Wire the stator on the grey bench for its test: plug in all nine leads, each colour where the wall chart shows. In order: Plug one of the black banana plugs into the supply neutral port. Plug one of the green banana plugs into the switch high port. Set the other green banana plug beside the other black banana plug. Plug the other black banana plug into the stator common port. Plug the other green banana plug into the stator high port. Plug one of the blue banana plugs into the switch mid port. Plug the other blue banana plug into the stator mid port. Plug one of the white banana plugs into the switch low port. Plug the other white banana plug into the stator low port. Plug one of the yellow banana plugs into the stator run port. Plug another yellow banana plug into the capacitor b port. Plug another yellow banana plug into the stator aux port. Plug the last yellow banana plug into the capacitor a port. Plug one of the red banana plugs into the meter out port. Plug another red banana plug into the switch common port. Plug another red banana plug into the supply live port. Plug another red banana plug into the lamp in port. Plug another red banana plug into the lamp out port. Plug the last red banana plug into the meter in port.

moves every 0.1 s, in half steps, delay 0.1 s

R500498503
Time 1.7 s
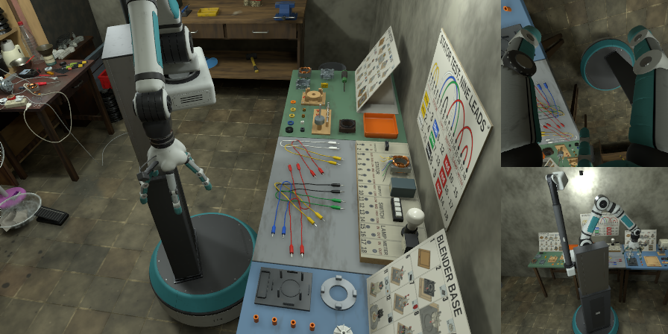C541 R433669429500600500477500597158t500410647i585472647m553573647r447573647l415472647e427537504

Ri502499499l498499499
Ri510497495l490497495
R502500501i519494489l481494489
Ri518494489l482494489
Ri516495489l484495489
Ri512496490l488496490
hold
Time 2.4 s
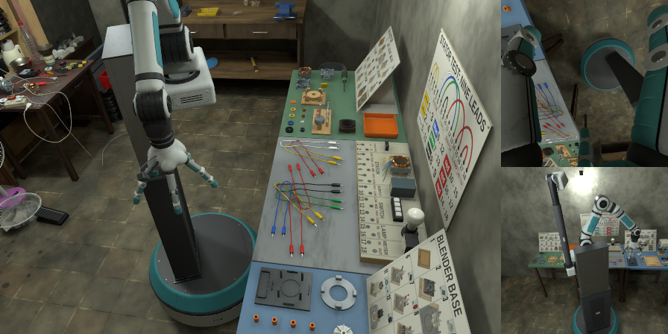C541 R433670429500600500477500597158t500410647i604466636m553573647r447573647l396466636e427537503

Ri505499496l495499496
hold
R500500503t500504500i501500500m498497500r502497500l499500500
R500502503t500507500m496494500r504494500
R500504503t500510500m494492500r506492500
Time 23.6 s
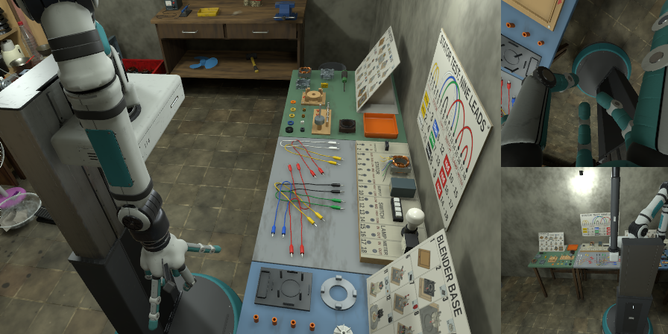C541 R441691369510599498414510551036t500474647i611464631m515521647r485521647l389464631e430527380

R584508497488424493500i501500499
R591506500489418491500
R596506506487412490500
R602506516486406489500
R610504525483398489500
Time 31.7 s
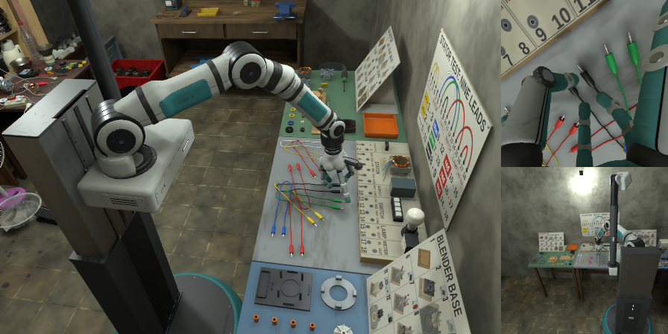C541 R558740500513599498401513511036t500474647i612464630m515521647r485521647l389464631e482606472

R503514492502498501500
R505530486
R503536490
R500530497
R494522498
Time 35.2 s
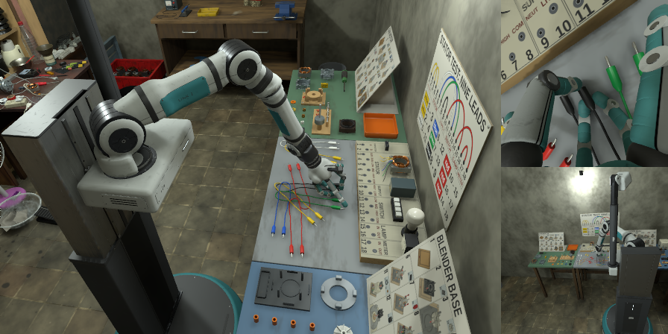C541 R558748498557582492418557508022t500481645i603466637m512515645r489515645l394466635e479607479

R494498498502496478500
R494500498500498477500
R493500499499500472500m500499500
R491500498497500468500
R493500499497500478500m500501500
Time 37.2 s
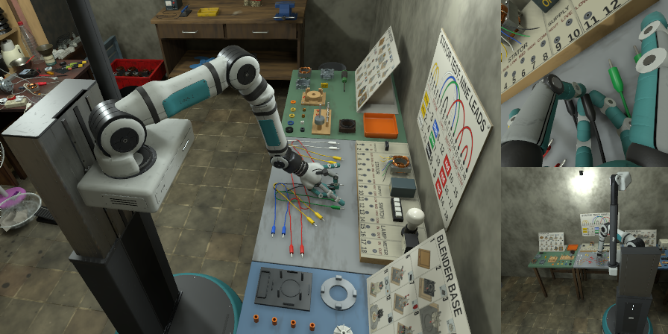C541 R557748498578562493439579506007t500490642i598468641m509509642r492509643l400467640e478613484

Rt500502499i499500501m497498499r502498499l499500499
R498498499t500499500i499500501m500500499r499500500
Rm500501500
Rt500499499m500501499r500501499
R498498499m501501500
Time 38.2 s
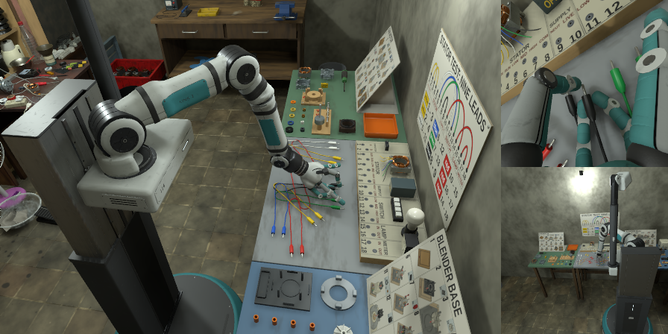C541 R557747498579561493439579506025t500476644i602467639m513514642r488514643l400467640e478613484

Ri509497492m508518506r492516505l493498494
Rt500499501m507518505r493515504l496499497
Ri502499498m507518505r493515505l496499496
Ri502499498m507518505r493515505l496499497
Rm507518505l496499497
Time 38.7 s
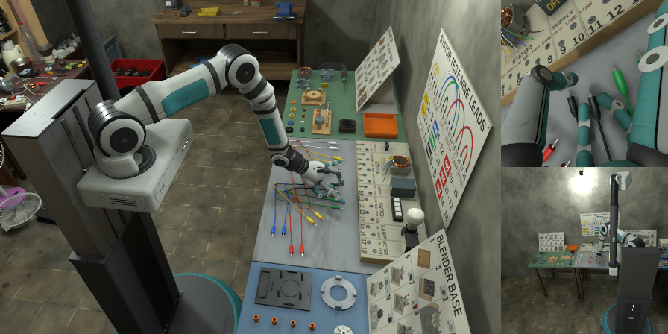C541 R558746499579562493439579506038t500472646i609464632m516520645r484521645l393466635e478612484

Ri503499497m507518504r493514504
Rl496499496
Rt500502500m500504501r500502501l496498496
Rt500506498i502500498m497498499r503497499l498499498
Rt500514493i499501501m492491495r508490494l504501503
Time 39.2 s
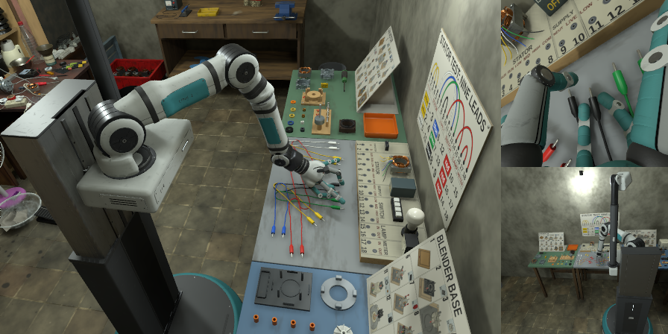C541 R558746499578562493438579506037t500473646i611464631m517520646r483521646l389464630e477612484

Rt500522488i496502504m488487492r513486491l506502505
R497506498t500496503i504499496m500506503r500506503l498499498
Ri504498496m504512506r495511506
Rt500485508m506516508r494516508
R497500498i502499498m505515506r494514506
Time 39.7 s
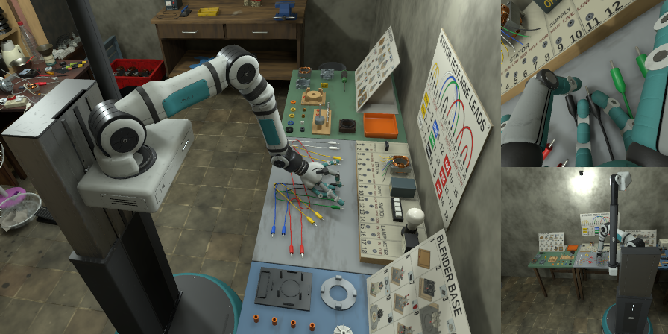C541 R557747499578562493439579506025t500477646i611464631m513514644r488515644l388463630e477613484

R495498496498502506500m505514504r494513504
R495492496496506515500m504513504r494513504
R497488498494508524500m504511503
R498488499495508529500r497509502
R500490500498504532500m502505501r499506501
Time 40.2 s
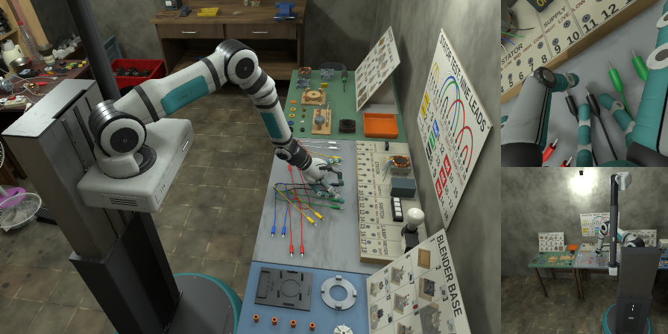C541 R557745498569571487429570507043t500474647i612463630m517527649r482525649l387463629e477609483

R500490500505502532500m500499499r500503500
R501488498508500529500m498493498r501500499
R503486500507496523500m497492497r502494498
R500486500506494518500r502493498
R500486500508494516500
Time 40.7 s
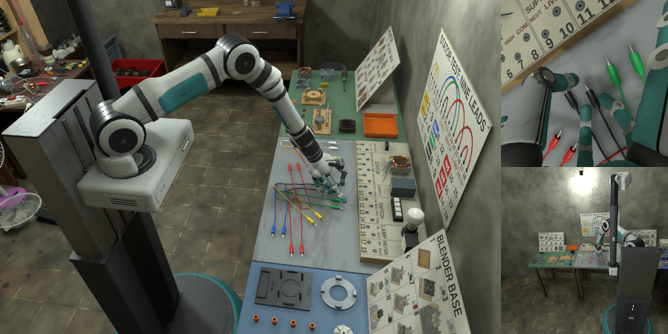C541 R557744499549587491414550509041t500474647i612463630m516523647r483526648l387463629e478603479

R501488498505494514500r501496499
R504490498496496512500m500499500
R500490500489498514500
R498492503491498518500r501499500
R499492502497498520500
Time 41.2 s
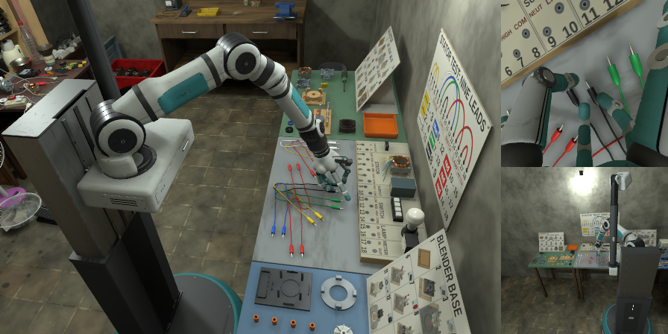C541 R558741499537592491407538505037t500474647i612463630m515521647r484522647l387463629e479602476

R501492498503502522500
R501492498509504525500
R501494498515504527500
R500496500516504522500
R497496500509502512500
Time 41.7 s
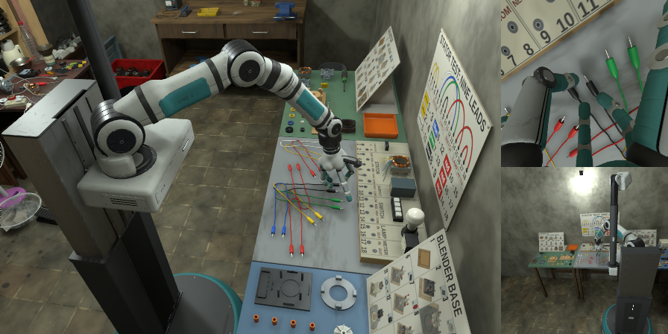C541 R558740499515599497402516509036t500474647i612463630m515521647r485521647l387463629e482605473

R498496499
hold
hold
R484516495500506500500
R472532494500512500500
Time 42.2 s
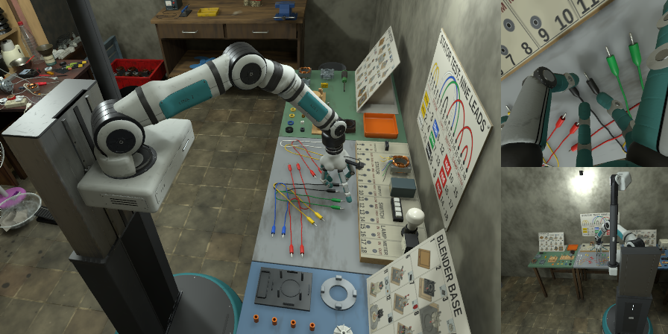C541 R558740500513599499401513510036t500474647i612463630m515521647r485521647l387463629e483606471

R478536496
R490530497
R494524498
R493516499t500502500m499499500r501498500
R494508501t500505500m497496500r503496500
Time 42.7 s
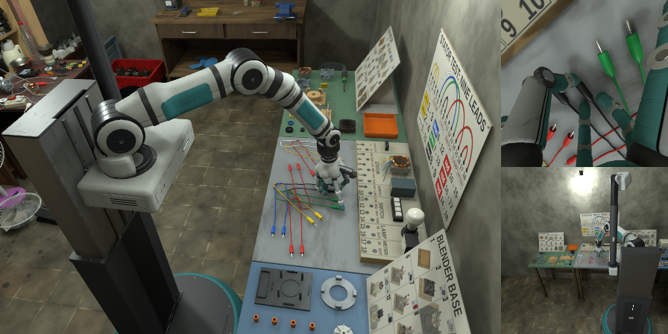C541 R554749499512599498402512515036t500474647i612463630m515521647r485521647l387463629e483611472

R497506498t500505500r503496500
R500506497m497497500
R500506497t500502498i499500500m499500499r500500499l501501501
R500504497t500503498i496501504m500500499r500499499l505502504
R500504497t500504498i494502505m499499499r501498499l506502505
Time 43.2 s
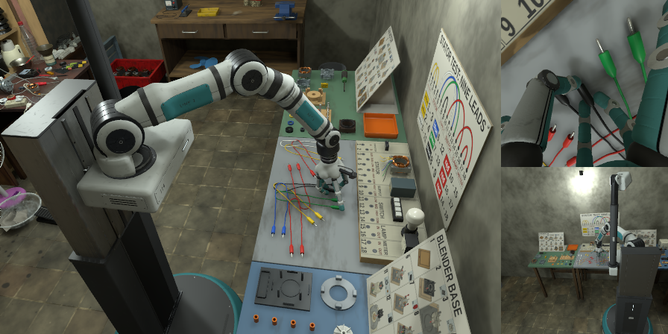C541 R554749499512599498402513515026t500479646i611464630m513517646r488517646l388463629e483612473

R500502497i494502505m499498500l506502505
R500502497i496501503l505501504
R500502497498500499500l505502504
R500502497498500496500i503499498l505502504
R498500496497500485500
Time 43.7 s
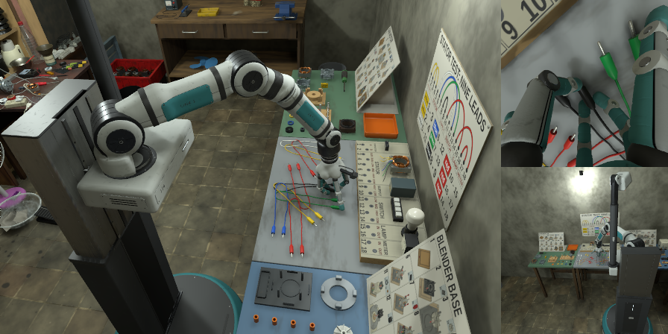C541 R555750499513599498402513515023t500481645i602466638m512516645r488516645l396466636e483612473

R495500496496500476500l504501502
R493498499496500476500
R493498499494500478500
R497498498498500480500m500501500
R496498499501500483500
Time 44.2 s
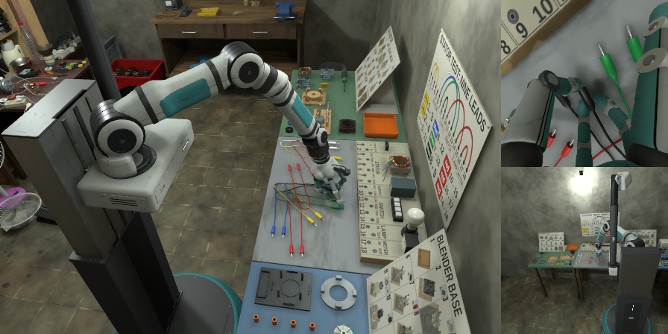C541 R555749499531595494406532514021t500482645i605466636m511515645r489515645l401468639e481608476

R494498498498500486500
R493498499497500485500
R496498499498500486500
R496498499500500487500
hold
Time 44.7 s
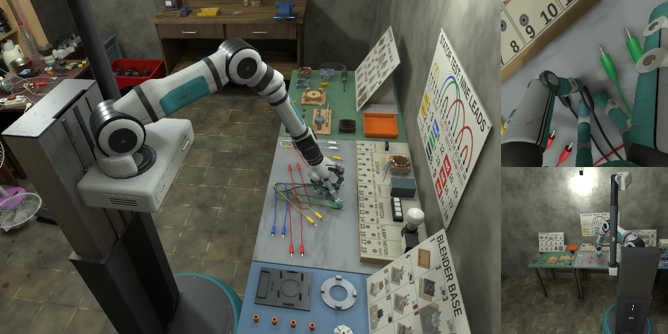C541 R554749499543590493411544514020t500482645i605466636m511515645r489514645l400468639e479606478

hold
hold
R496498499496500492500
R496498499495502484500t500499501i503499498r500502501l497499499
R493498499498500480500t500496501i504499497m502503501r498503501l491497494
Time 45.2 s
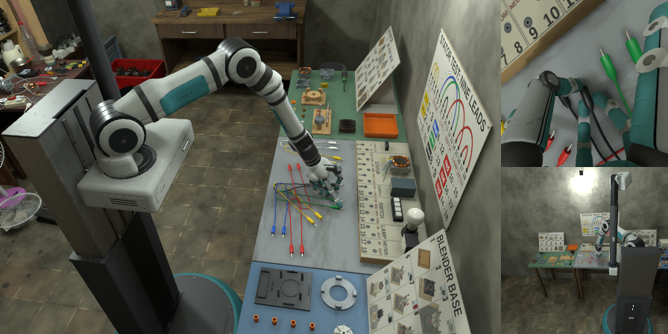C541 R554749499549587491414549513020t500482645i605466636m511515645r489514645l400468639e479606479

R494498498500498477500t500495502i507498494m502504502r497505502l491497493
R491498498499500472500t500495501l490497492
R490500500496500466500m503504503r497505502
R490502500495500464500i503499497m503504502r497505502
R490502500494500465500m503505502r497506502
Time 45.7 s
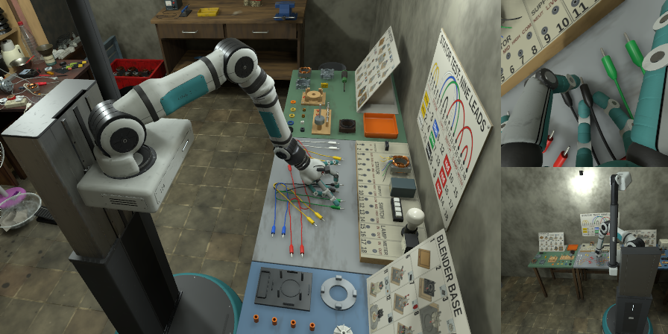C541 R553748499569572489429570511026t500477646i612464630m512516645r488516645l387463629e477608484

R493502499497500478500i501500499m503506502
Ri501500499m502507503r496507503
R500506497500500497500
Ri502499498m502508503r496508503
Rr496508503
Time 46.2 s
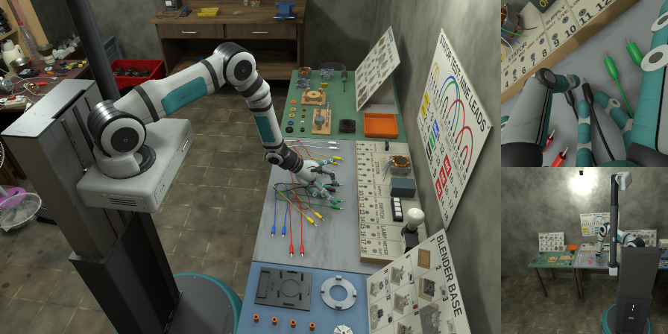C541 R553747499578562488439578510028t500476646i611464631m514516646r488517646l387463629e475612487

Rm501508502
Ri501500499r495508503
Rm501509502r495509503
Rt500503501m497500501r500500502
Rt500504500m496498500r502498500
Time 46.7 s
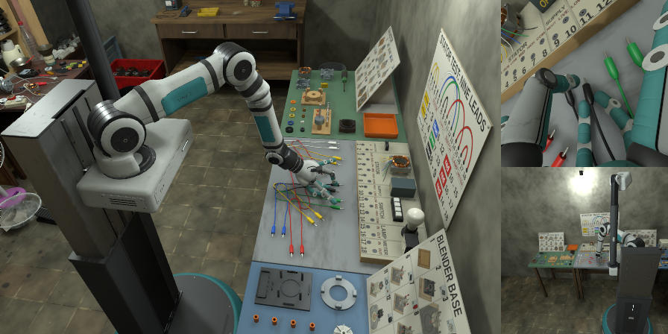C541 R553747499578562488439578510029t500476646i612464630m514517646r487517646l387463629e475612487

Rt500505500m496497500r502497500
Rt500506500m495497500r504497500
Rt500505500m499502500r501502500
Rt500505497i501500499m495498498r504498498l501500501
Rt500512493i498500501m491491494r509492494l504501503
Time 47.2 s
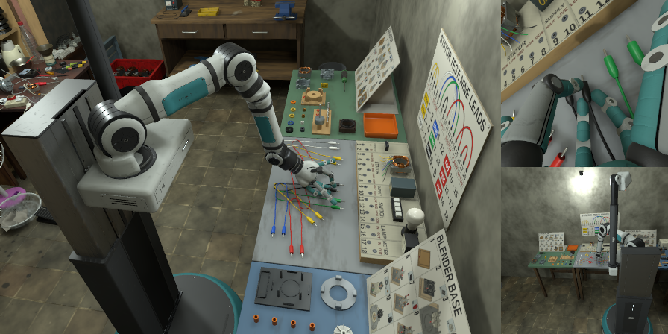C541 R553748500578562488439579510017t500484647i611464631m512512646r488512646l387463629e475613487

Rt500516490i495501504m488487491r512488491l507502506
Rt500515491i494502505m488487491r512487491
Rt500514491i495502504m489488490r511488491l506502505
Rt500512492i497501502m489489491r510489492l506502505
Rt500511493i498501501m490490492r510490492l506502505
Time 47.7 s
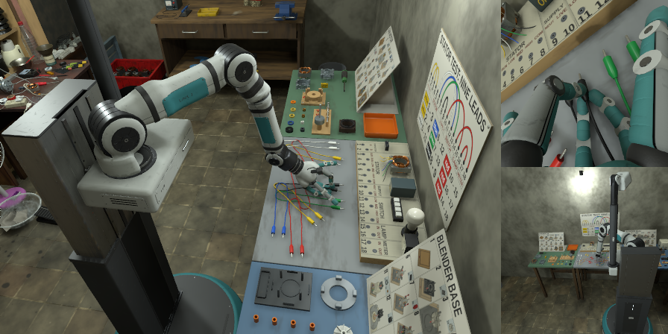C541 R553748499578562488439579510008t500490643i601467639m509509645r491509645l395466635e475613487

Rt500509494m491491493r509491493l506502504
Rt500508495m491492494r508492494l505502503
Ri503499498m492493494r508493494l503501502
R501488498t500514491m488488490r511488491l504501502
R507472501t500518488m486485487r513485488l505501503
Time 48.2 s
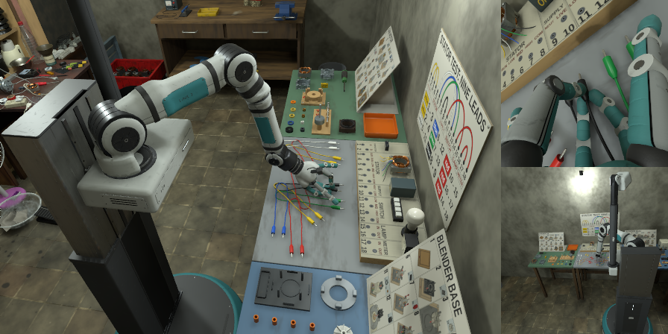C541 R553748499578562488439579510008t500490643i596469643m509509645r491509645l402468641e475613487

R509466502507504501500t500518487r514485487l503501502
R506472502519512502500m486485486l503501502
R504476498532520505500
R506474499544528506500l501501500
R507474501549534508500
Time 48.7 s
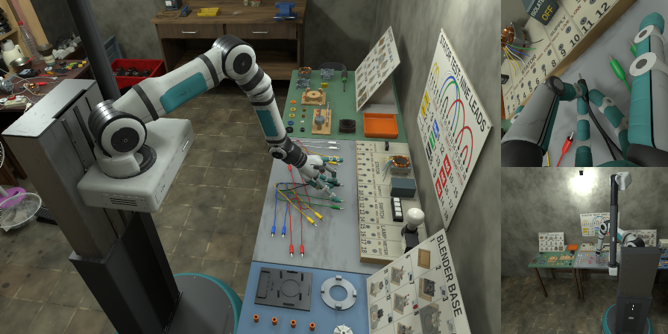C541 R555741500575565491440574530007t500491643i598468642m509508645r491509645l406469644e475606485

R507472501552538508500
R507470501554538509500l503501501
R508472499554538512500
R510474497553540513500
R510474500551542512500
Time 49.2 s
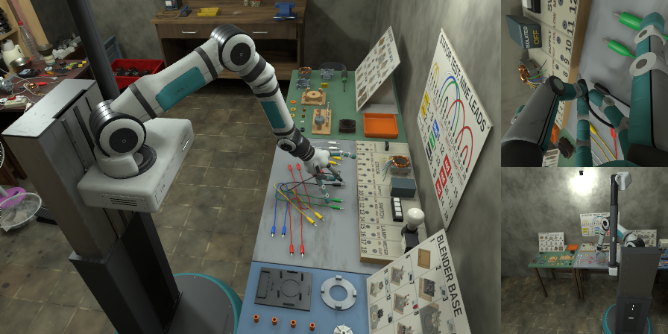C541 R558734501567574500455540580007t500491643i598468642m509508645r491509645l409471644e476597479

R512474501550542514500
R513474503551542516500
R516476499549544518500
R519480502548546520500
R520484503547546521500
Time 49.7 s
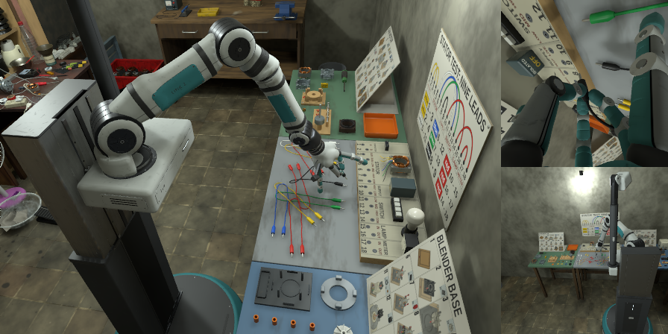C541 R561728502558581511492493599007t500491643i598468642m509508645r491509645l410471644e476591473

R522488504544546522500
R520492503535540520500
R514496501525528514500
R507498498517520508500
R505498496514516508500
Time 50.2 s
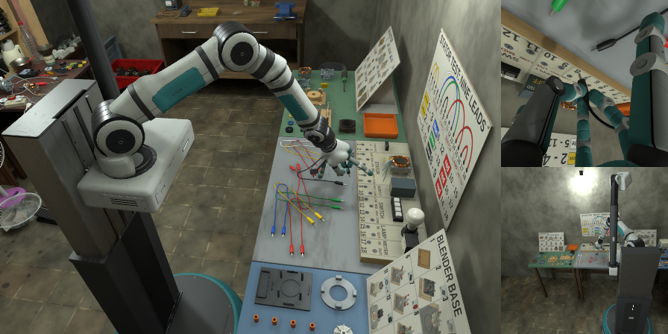C541 R567727503550585519530463588007t500491643i598468642m509508645r491509645l410471644e479591468

R507498498514516508500
R507498498512516507500
R510500497516524512500
R518500496522536520500
R519500492521540522500
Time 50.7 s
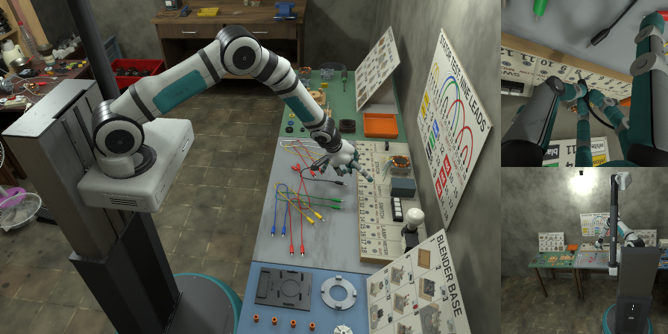C541 R570727503545586522550455574007t500491643i598468642m509508645r491509645l410471644e480593467

R516500489519536518500
R525502487513522510500
R540508478506510505500
R546512470503504502500
R543512470
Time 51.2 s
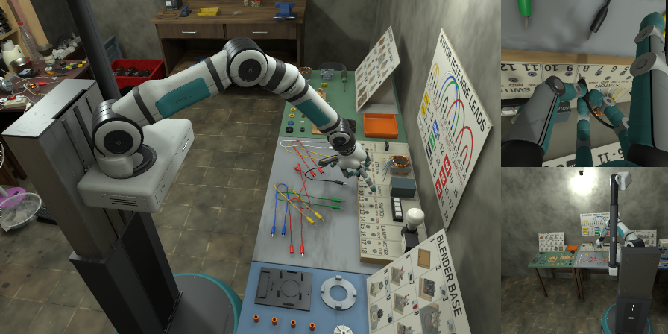C541 R578729499540589523570454555007t500491643i598468642m509508645r491509645l410471644e484600464

R526506480
R507500491
hold
hold
R500502500
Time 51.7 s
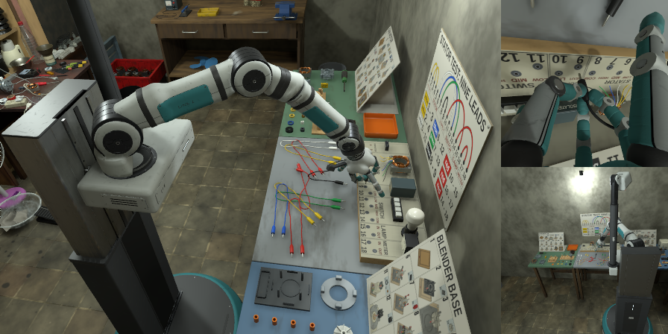C541 R583731496540589523570454555007t500491643i598468642m509508645r491509645l410471644e486605461

R500506500502500501500t500521483m484482483r516482483l501500501
R500508500t500522483r516481483
R501508498m483481482
R498510499
R498508499
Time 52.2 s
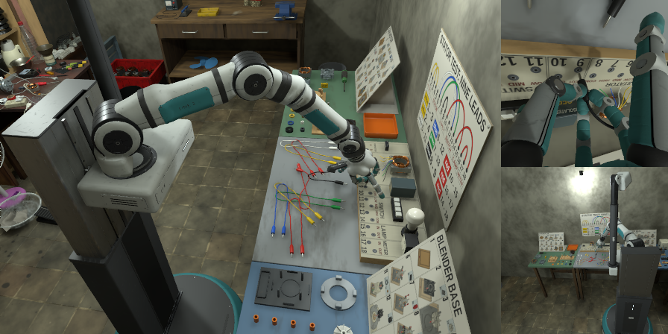C541 R584733496539589524570455555006t500491642i598468642m509508645r491509645l410471645e487608461

R498506499
R497506498
R496508499
R497508498
hold
